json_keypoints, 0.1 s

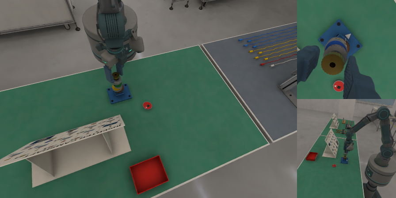R 421 -205 171, -1 -1 -100, -24 97 0, 45. Base. Camera 828 -401 746, -33 34 -88, 62 78 7
{"arm": {"points": [422.3, -204.2, 291.1, 428.8, -236.4, 171.2, 413.3, -173.4, 171.0]}, "base": [0.0, 0.0, 0.000]}

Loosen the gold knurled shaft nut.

{"arm": {"points": [433.4, -205.5, 290.9, 422.7, -235.6, 170.8, 442.8, -174.0, 171.0]}, "base": [0.2, 0.0, 0.000]}
